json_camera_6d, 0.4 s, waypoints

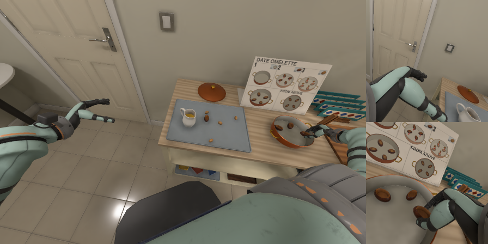R 670 65 661, -29 41 86, 54 -67 50, 13, tips 13 21 104, 12 55 105, 6 38 52. L -251 -39 412, 77 -7 63, 48 70 -52, 81, tips 13 10 103, 18 -89 104, 3 -89 105. Base. Camera 607, 3 -58 -81
{"right": {"position": [0.670, 0.065, 0.661], "rotation": [-0.789, -0.614, 0.024, 0.540, -0.674, 0.504], "gripper": 0.013, "thumb": [0.013, 0.021, 0.104], "index": [0.012, 0.055, 0.105], "middle": [0.006, 0.038, 0.052]}, "left": {"position": [-0.251, -0.039, 0.412], "rotation": [0.408, -0.708, -0.576, 0.485, 0.703, -0.520], "gripper": 0.081, "thumb": [0.013, 0.010, 0.103], "index": [0.018, -0.089, 0.104], "middle": [0.003, -0.089, 0.105]}, "base": [0.000, 0.000, 0.000]}

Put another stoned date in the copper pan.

{"right": {"position": [0.669, 0.084, 0.688], "rotation": [-0.789, -0.614, 0.026, 0.540, -0.674, 0.503], "gripper": 0.000, "thumb": [0.014, 0.032, 0.101], "index": [0.014, 0.045, 0.102], "middle": [0.006, 0.038, 0.053]}, "left": {"position": [-0.251, -0.040, 0.413], "rotation": [0.408, -0.707, -0.577, 0.485, 0.704, -0.520], "gripper": 0.081, "thumb": [0.013, 0.010, 0.103], "index": [0.018, -0.089, 0.104], "middle": [0.003, -0.089, 0.105]}, "base": [0.000, 0.000, 0.000]}
